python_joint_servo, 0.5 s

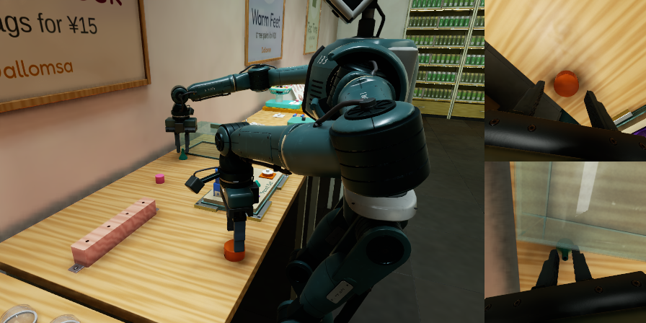R joints 82 16 -95 45 -89 79 -75, 618 -167 888, 0 1 -100, -97 -24 0, 22. L joints 104 94 -124 139 -107 78 -105, 260 341 902, 0 1 -100, 46 -89 -1, 67. Torso joints 416. Base. Camera 105 875 1283, 24 -90 -36, -97 -26 1
right.servo_j([1.437, 0.281, -1.659, 0.782, -1.562, 1.386, -1.309])
right.gripper.move(0.022)
left.servo_j([1.818, 1.641, -2.170, 2.428, -1.861, 1.368, -1.837])
left.gripper.move(0.067)
torso.move(0.416)
base.move(0.000, 0.000, 0.000)

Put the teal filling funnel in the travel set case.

right.servo_j([1.432, 0.277, -1.660, 0.775, -1.564, 1.380, -1.312])
right.gripper.move(0.009)
